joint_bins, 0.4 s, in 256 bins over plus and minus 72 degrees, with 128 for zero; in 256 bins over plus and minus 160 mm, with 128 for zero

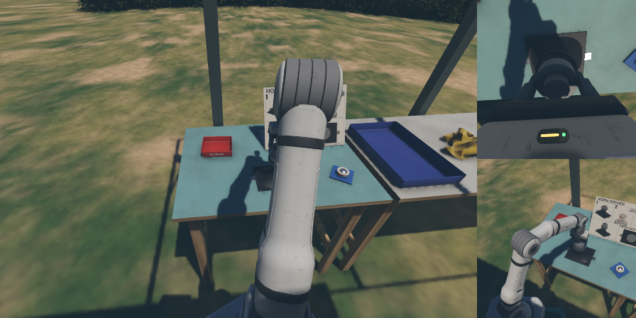R joints 39 29 91 0 60 -17, 502 -356 150, 0 0 -100, -38 -93 -1, 73. Torso joints 427. Camera -2 110 668, 67 -37 -65, -48 -88 0

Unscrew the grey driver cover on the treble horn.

128 128 128 128 128 44 147 128
